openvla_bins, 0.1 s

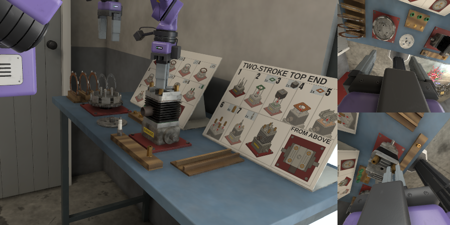R -21 -85 914, -8 96 28, -28 25 -93, 12. L -224 -282 1150, -8 96 28, 61 27 -75, 94. Base. Camera 371, 8 -96 -28

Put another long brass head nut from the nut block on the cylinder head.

128 128 128 127 135 130 0 128 128 128 128 128 128 255 128 128 128
